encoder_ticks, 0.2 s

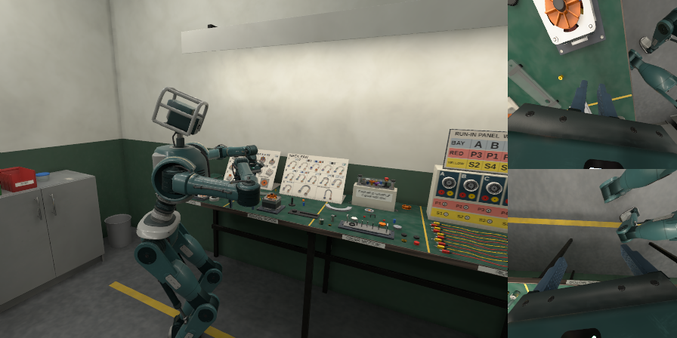R joints 86 24 -81 123 -90 99 -157, 319 -41 127, 2 0 -100, -97 26 -2, 100. L joints 76 70 -68 122 -90 99 -10, 377 295 134, 3 0 -100, -87 -49 -2, 20. Torso joints 334. Base. Camera 315 -1285 611, 5 97 -23, 100 -4 2
3024,2319,1128,3446,1021,3171,267,100,2916,2844,1278,3438,1024,3178,1937,20,334,0,0,2048

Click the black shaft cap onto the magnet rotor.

done
